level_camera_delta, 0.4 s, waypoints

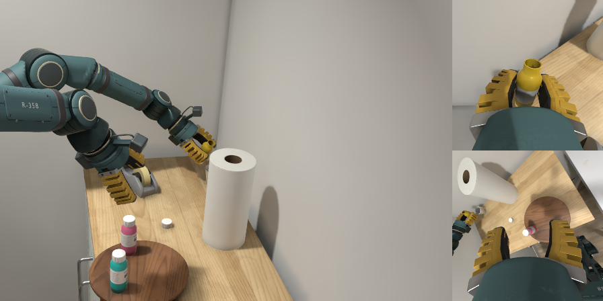R -129 546 867, 50 82 29, -6 37 -93, 62. L 15 720 1334, 78 60 -15, -38 26 -89, 31. Camera 1725, 5 47 88, 99 -10 0

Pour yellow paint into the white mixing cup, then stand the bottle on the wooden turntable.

R500500499500500500499 L475474435475511481469
